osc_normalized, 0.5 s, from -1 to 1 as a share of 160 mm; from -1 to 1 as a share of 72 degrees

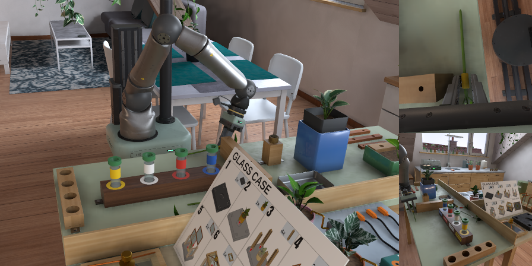R 338 246 21, 15 -42 -89, -99 2 -17, 19. Camera 1649 -369 711, -85 34 -41, 35 93 4

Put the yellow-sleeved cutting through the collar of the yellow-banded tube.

[0.001, 0.003, -0.005, 0.000, 0.000, 0.000, 0.80]
